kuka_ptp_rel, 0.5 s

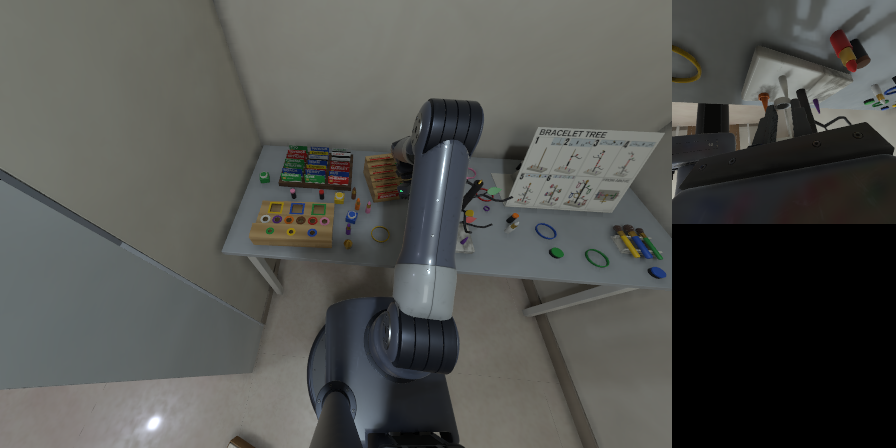R joints 8 58 71 -27 83 -33, 477 -157 97, -52 -38 -76, 59 -81 0, 22. Torso joints 510. Base. Camera 11 152 742, 54 -1 -84, -1 -100 0

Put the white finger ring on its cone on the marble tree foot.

PTP_REL {A1 1.42, A2 -0.85, A3 2.72, A4 -1.18, A5 -2.28, A6 -0.47}
GRIP(16.0)
